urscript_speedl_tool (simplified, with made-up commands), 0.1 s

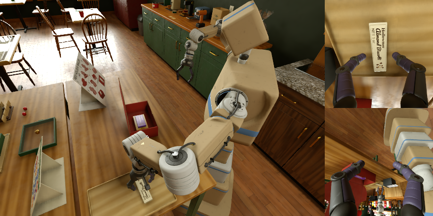R 169 650 1056, -16 90 -39, 92 0 -38, 66, tips 0 -42 146, 0 41 146. L -76 781 353, 0 100 0, -88 0 -47, 62, tips 0 40 146, 0 -39 147. Base. Camera 825, 1 66 75, 100 -2 0

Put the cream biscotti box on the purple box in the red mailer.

right: speedl(in_tool([0.000, 0.000, 0.000, 0.00, 0.00, 0.00]), a=5)
right: rq_move(121)
right: set_thumb([0.000, 0.000, 0.000])
right: set_index([0.000, 0.000, 0.000])
left: speedl(in_tool([-0.006, 0.006, 0.048, 0.00, 0.00, 0.00]), a=5)
left: rq_move(129)
left: set_thumb([0.000, 0.000, 0.000])
left: set_index([0.000, 0.000, 0.000])
set_base([0.000, 0.000, 0.00])
